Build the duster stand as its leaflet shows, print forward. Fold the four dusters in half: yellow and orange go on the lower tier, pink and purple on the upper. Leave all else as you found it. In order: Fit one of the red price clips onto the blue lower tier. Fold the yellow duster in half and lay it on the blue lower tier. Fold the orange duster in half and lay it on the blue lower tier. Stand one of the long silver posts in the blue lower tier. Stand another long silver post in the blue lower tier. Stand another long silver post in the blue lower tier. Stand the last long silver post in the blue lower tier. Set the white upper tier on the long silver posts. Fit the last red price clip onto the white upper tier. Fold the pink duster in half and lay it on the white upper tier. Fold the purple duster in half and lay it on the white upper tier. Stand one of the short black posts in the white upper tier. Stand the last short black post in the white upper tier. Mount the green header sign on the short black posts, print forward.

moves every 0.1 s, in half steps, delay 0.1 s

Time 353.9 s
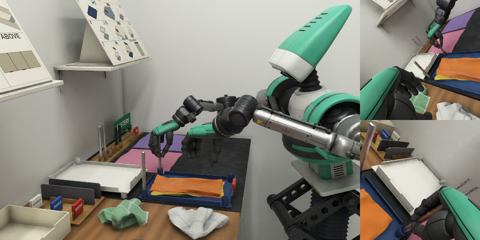C514 R480613574486599496402486488002t516536624i524551625m506557626r490543558l479542552e553584652 L515583483484597520561525425041t515481624i521425625m504425625r487425622l472423610e610564423

hold
Rt500505499
Rt500502500i500499500m500498500
Rt500499500i500501500m500501500
Rt500499500i500502500m500501500
Rt500498499m500502499
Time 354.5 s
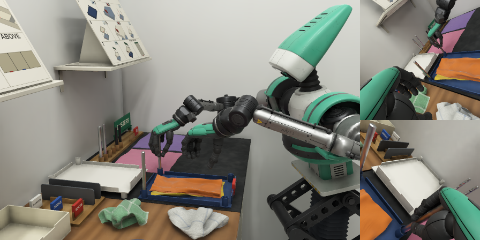C514 R480612574486599496402486488004t516536625i524551625m506558626r490543558l479542552e553584652 L515583483484597520561525425041t515481624i521425625m504425625r487425622l472423610e610564423

Rt500498500i500503500m500502500
Rt500494500i501508500m500505500r500499501l500499501
Rt499489500i500516500m500510500r500498503l500498504
Rm500510499r500499503l500499503
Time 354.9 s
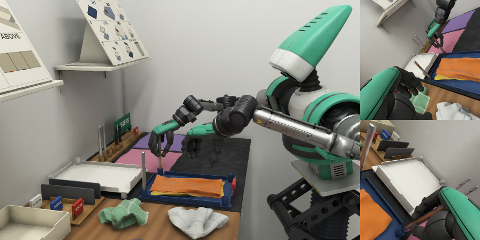C514 R480612574486599497402486488010t516533624i524555625m506561626r490543558l479541552e553584652 L515583483484597520561525425041t515481624i521425625m504425625r487425622l472423610e610564423

Rt499495500i499509500m500506499l500499502
Rr500500502l500500502
hold
Rr500500502
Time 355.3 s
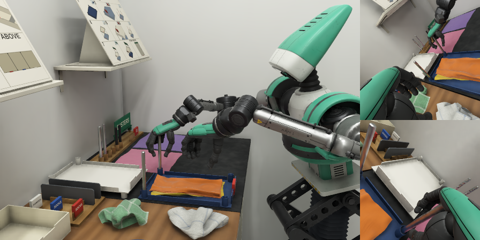C514 R480612574486599497402486488031t515524624i523569625m506570625r490541561l478540556e553584652 L515583483484597520561525425041t515481624i521425625m504425625r487425622l472423610e610564423

Rr500500502l500500502
hold
Rr500500502
Rl501500501
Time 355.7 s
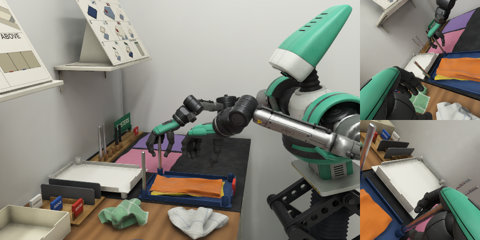C514 R480612574486599497402486488031t515524624i523569625m506570625r490541564l478540558e553584652 L515583483484597520561525425041t515481624i521425625m504425625r487425622l472423610e610564423

hold
R500494500r500499501
R500482500
R501468502r500499501
